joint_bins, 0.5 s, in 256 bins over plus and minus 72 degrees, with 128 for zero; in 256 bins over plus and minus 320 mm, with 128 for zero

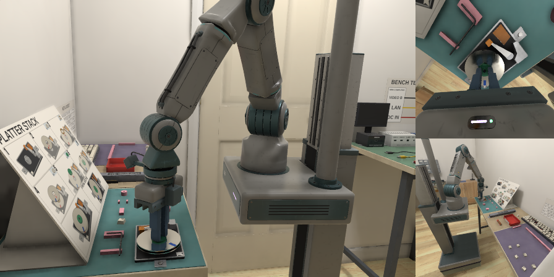R joints -63 35 -21 118 23 31 59, 370 315 37, 0 0 -100, -56 -83 0, 14. Torso joints 500. Base. Camera 336 955 391, -10 -97 -22, -100 9 4

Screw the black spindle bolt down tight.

152 125 157 128 96 124 45 33 128 128 128 128
